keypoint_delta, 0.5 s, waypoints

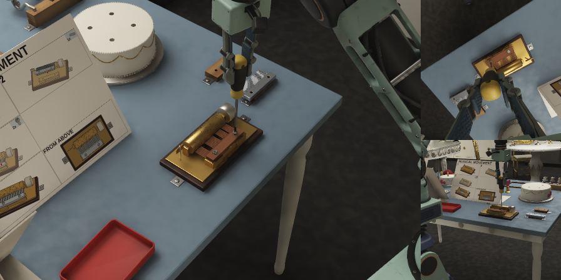R 64 852 997, -1 100 1, -81 0 -59, 31. Base. Camera 1859, 1 73 68, 100 -1 0

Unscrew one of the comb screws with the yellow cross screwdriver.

R496505497465500489535501508 B500500500
